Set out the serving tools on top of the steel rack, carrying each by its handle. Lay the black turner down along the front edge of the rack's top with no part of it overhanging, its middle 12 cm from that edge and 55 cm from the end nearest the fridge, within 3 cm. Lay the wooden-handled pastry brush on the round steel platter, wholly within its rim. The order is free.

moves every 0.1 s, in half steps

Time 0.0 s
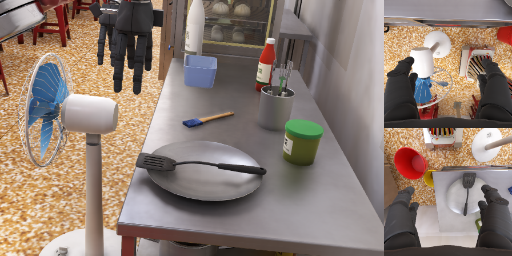C525 R475571468500600500506500600126t518426647i518574647m482574647r482426647e436526397 L448591572500600500493500400126t518574647i518426647m482426647r482574647e382561611

R497498500 L497498500
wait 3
R500496500
L500496500
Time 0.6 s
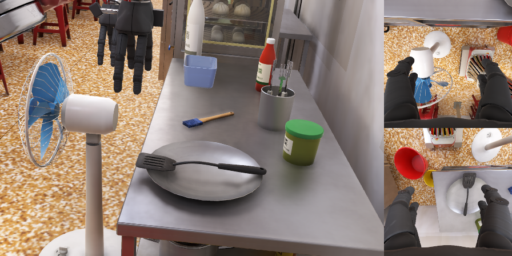C525 R475570468500600500506500600126t518426647i518574647m482574647r482426647e436526397 L448591572500600500493500400126t518574647i518426647m482426647r482574647e382561611

hold
hold
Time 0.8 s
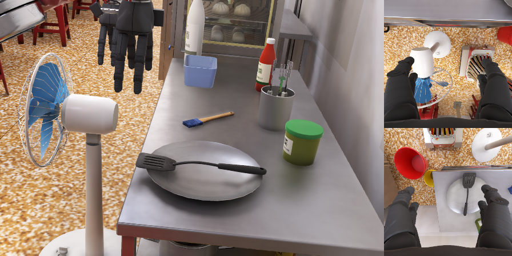C525 R475570468500600500506500600126t518426647i518574647m482574647r482426647e436526397 L449591572500600500493500400126t518574647i518426647m482426647r482574647e382561611

hold
R496498498 L501498502
R490498482 L515498505500496497500t500496500i500504500m500504500r500496500
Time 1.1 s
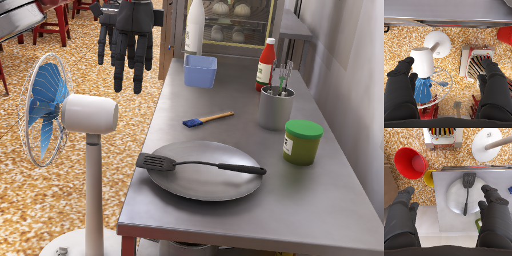C525 R475570468500600500506500600126t518426647i518574647m482574647r482426647e436526397 L449591572500600500493500400126t518574647i518426647m482426647r482574647e382561611

R484496461 L535500509500490497500t500493500i500507500m500508500r500492500
R478496435 L560498514500482494500t500490500i500510500m500510500r500490500
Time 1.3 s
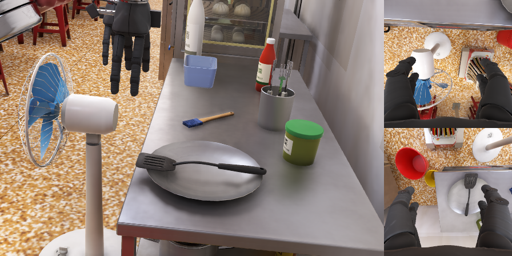C525 R473570464500600500506500600126t518426647i518574647m482574647r482426647e436526393 L453592574501600500497500400124t518570647i518430647m482430647r482570647e384560610

R472496416e480498414 L580500518501478492500t500490500i500510500m500510500r500490500
R468496406e473498405 L591500519499476490500t500491500i500511500m500510500r500490500
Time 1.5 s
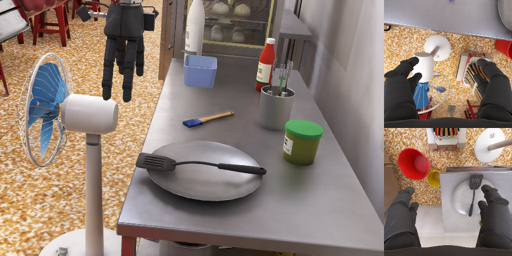C525 R470570455500600500506500600126t518426647i518574647m482574647r482426647e434526383 L461592576503600500505500400110t518563647i518437647m482437647r482563647e388556609

R466496400e468504403 L596500522499474490500t500493500i500511500m500511500r500489500
R465498398e464510404 L599500522501474489500t500495500i500511500m500511500r500489500e556472475
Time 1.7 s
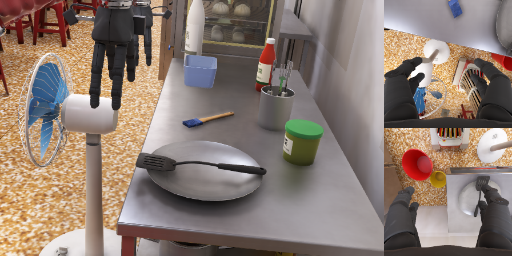C525 R467570444500600500506500600126t518426647i518574647m482574647r482426647e430526372 L472592578506600500515499401099t518558647i518443647m482443647r482557647e394552606

R466498397e457512408 L600500524501474489500t500495500i500511500m500511500r500489500
R466496397e451514410 L602500525501474489500t500494499i500511497m500511497r500489497
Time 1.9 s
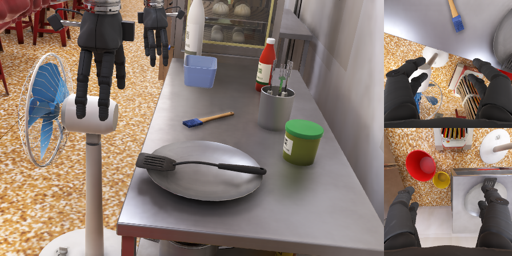C525 R463570433500600501506499600126t518426647i518574647m482574647r482426647e426527362 L483593581509600501524499403089t518555647i518450647m482450647r482550647e400549603

R463496397e449518414 L600498524501472489500t500493500i500511493m500511493r500489493
R467498407e451520426 L599500522501472489500t500492500i500511489m500511489r500489489
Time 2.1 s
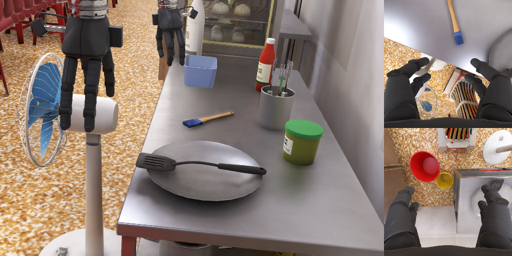C525 R460570422500600501506499600126t518426647i518574647m482574647r482426647e420529352 L494593583512599503534498406077t518551646i518458644m482458644r482542644e407546599

R470498417e453520437 L602502523501472489500t500491498i500510487m500510487r500490487
R479498439e463516455 L603504524501474489500t500491493i500510490m500510490r500490490
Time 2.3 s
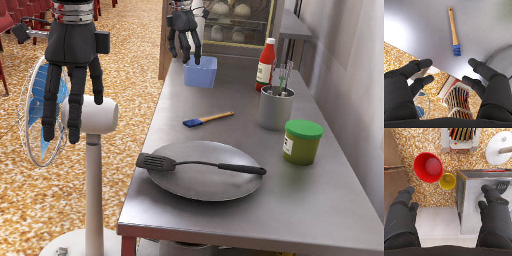C525 R457571413500600500506499600126t518426647i518574647m482574647r482426647e415531345 L505593586515599504544497410064t518545646i518465636m482465636r482535636e415545594

R486496459 L600500524502474487500t500491491i500504495m500504495r500496495
R492496478 L591500522502476490500t500491488i500503498m500504498r500496498
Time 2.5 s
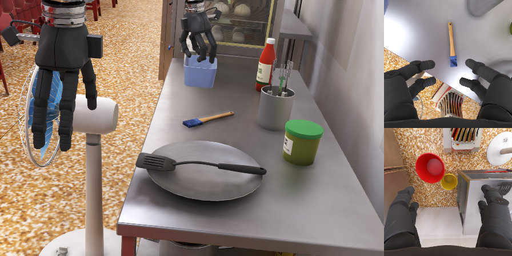C525 R455570408500600500506500600126t518426647i518574647m482574647r482426647e412533341 L516594588518598506552495415053t518539641i518470631m482470631r482530631e424544587

L580502518501480492500t500491490i500503500m500503500r500497500
L560502514501484492500t500492495i500501500m500501500r500499500
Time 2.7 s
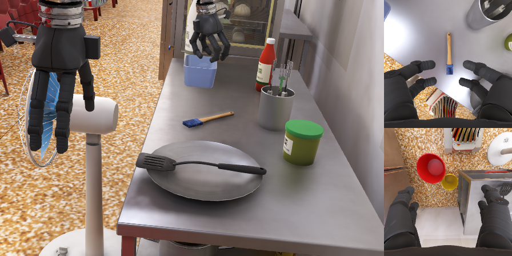C525 R455571407500600500506500600126t518426647i518574647m482574647r482426647e411533341 L525594590520598507558494419046t518533633i518471631m482471631r482529631e432546579

L538500510502488493500t500497503i500510497m500510497r500490497
L515496505t500505504i500501500m500501500r500499500
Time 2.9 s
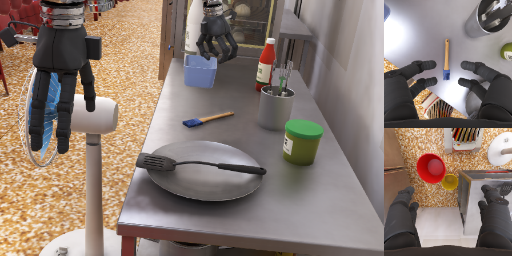C525 R455571407500600500506500600126t518426647i518574647m482574647r482426647e411533341 L530595592522597509562493422040t518529633i518473630m482473630r482527630e436547575

Lt500502497
Lt500497495i500497501
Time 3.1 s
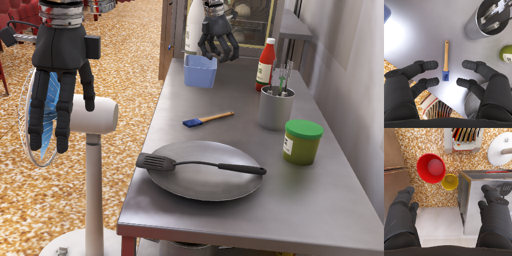C525 R455570407500600500506500600126t518426647i518574647m482574647r482426647e411533341 L530595592522597509562493422042t518533634i518474630m482475630r482525630e437547574

hold
Lt500497499
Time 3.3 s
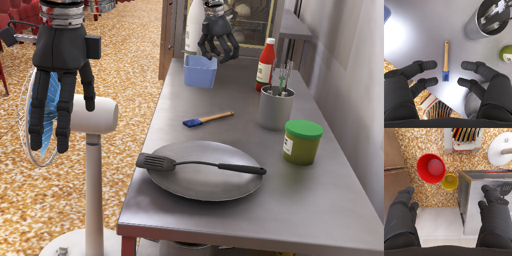C525 R455570407500600500506500600126t518426647i518574647m482574647r482426647e411533341 L530595592522597509562493422040t518529630i518473631m482473631r482527631e436547574

Lt500498500
R496496501 L498494501
R496494501
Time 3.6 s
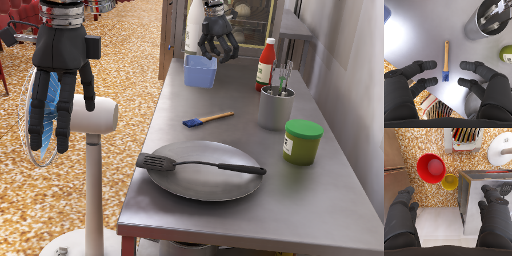C525 R455570407500600500506500600126t518426647i518574647m482574647r482426647e411533341 L530595592523597509562493422038t518528630i518473631m482473631r482527631e436547574

L497494500
hold
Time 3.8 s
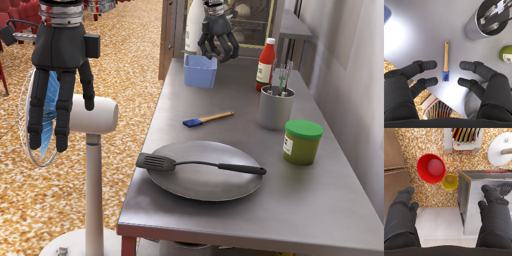C525 R455570407500600500506500600126t518426647i518574647m482574647r482426647e411533341 L530594592523597509562493422038t518527630i518473631m482473631r482527631e436547574

hold
hold
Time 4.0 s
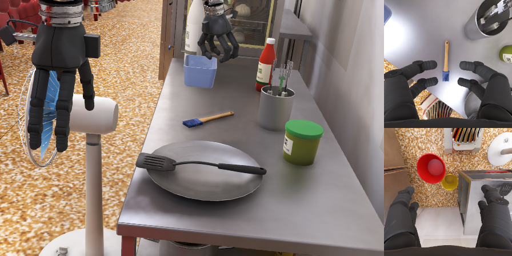C525 R455570407500600500506500600126t518426647i518574647m482574647r482426647e411533341 L530594592523597509562493422038t518527630i518473631m482473631r482527631e436547574

R497504500e511524498 L499504498
R500518500e524554497 L500518500e504524505
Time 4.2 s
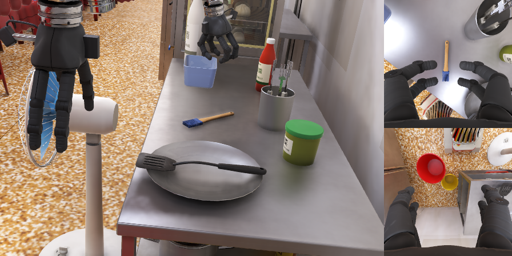C525 R454571407500600500506500600126t518426647i518574647m482574647r482426647e412534341 L530595592523597509562493422038t518527630i518473631m482473631r482527631e436547574

R502534499e533576498 L500536500e505544512
R503542500e534586500 L500546500500500503500e503556516
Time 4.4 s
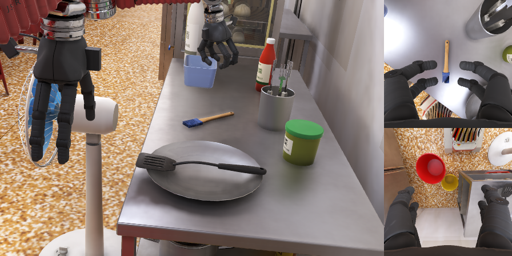C525 R455576407500600500506500600126t518426647i518574647m482574647r482426647e416543341 L531601592522597509562493422038t518527630i518473631m482473631r482527631e437552575

R500550500e534590500 L498550501e503560519
R497556500500500503500e531590499 L498554501e500562521
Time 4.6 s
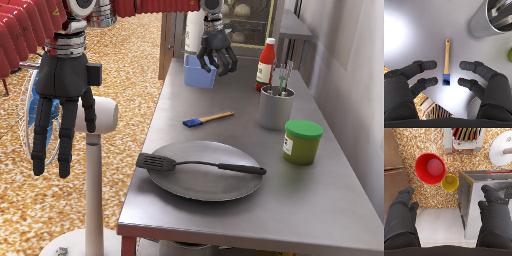C525 R455582407500600500506500600126t518426647i518574647m482574647r482426647e419553341 L531607592521597509562494422038t518527630i518473631m482473631r482527631e437559577

R497550500e527580500 L499550498e500558521
R500546500500500500500e524572500 L499546498e500558518
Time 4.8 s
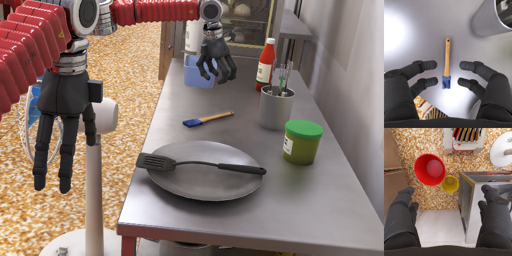C525 R455588407498600500506500600126t518426647i518574647m482574647r482426647e422562341 L531613592521597509562494422038t518527630i518473631m482473631r482527631e437565580

R498540501e518558500 L499540498e503552516
R497538500e514550498 L498538501e500552516
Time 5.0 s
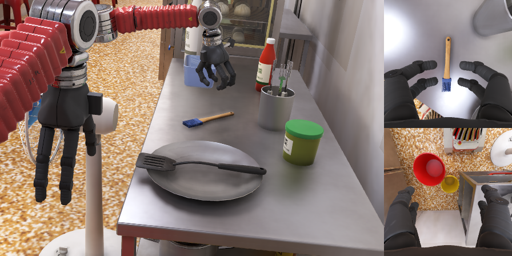C525 R455593407499600500506500600126t518426647i518574647m482574647r482426647e425568340 L531618592521597509562494422038t518527630i518473631m482473631r482527631e437571581

R497536500e513544497 L498536501e500552516
R497540500e512546495 L497538500e502558517
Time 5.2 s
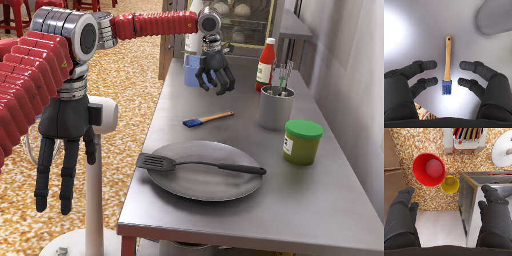C525 R455596407499600500506500600126t518426647i518574647m482574647r482426647e426573340 L531621592521597509562494422038t518527630i518473631m482473631r482527631e437577583

R497540500e512546495 L497540500e502560517
R497538500e512544495 L496536501e502562517
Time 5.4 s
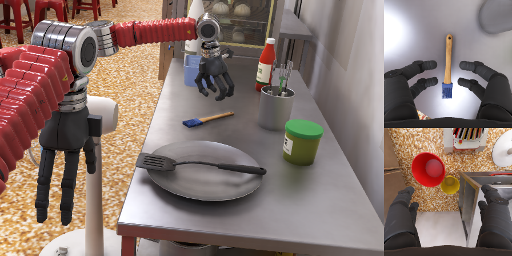C525 R455602407499600500506500600126t518426647i518574647m482574647r482426647e427578340 L531627592521597509562494422038t518527630i518473631m482473631r482527631e437583585

R496528501e511538498 L497524500e503556513
R494512500499500498500e510526499 L497508500500500497500e504540510
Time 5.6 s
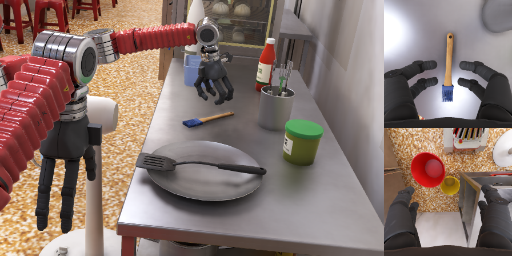C525 R455605407499600500506500600126t518426647i518574647m482574647r482426647e428582339 L531630592522597509562494422038t518527630i518473631m482473631r482527631e437590587

R494500500e504510499 L497498500e500522506
L496494501
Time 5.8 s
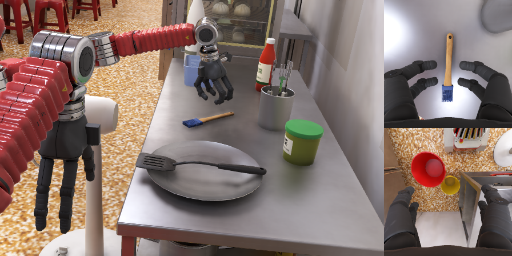C525 R455604407500600500506500600126t518426647i518574647m482574647r482426647e429584339 L530629592523597509562493422038t518527630i518473631m482473631r482527631e437592587

hold
L500502500
